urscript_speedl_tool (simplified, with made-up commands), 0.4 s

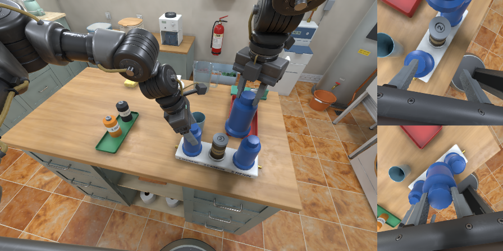R 170 297 368, 0 100 1, 73 0 -68, 41. L 16 419 343, 42 91 2, 4 0 -100, 80. Base. Head 5 49. Camera 635, 0 75 66, 100 0 0

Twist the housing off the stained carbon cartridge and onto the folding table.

right: speedl(in_tool([0.221, 0.136, -0.005, -0.01, -0.01, 1.85]), a=5)
right: rq_move(186)
left: speedl(in_tool([0.159, -0.026, 0.147, 0.00, 0.00, 0.00]), a=5)
left: rq_move(69)
set_base([0.000, 0.000, 0.000])
set_head([0.00, 0.00])
